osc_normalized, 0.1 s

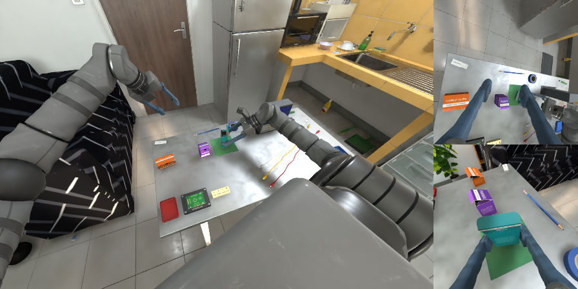R 511 -393 49, 40 66 -64, 86 -52 0, 51. L 643 -183 259, 21 -49 -85, -25 -87 43, 60. Camera 85 -45 624, 55 -38 -75, -57 -82 0

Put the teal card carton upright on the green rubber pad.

[0.000, 0.000, -0.012, 0.000, 0.000, 0.000, 0.24, 0.000, 0.000, 0.000, 0.000, 0.000, 0.000, 0.03]
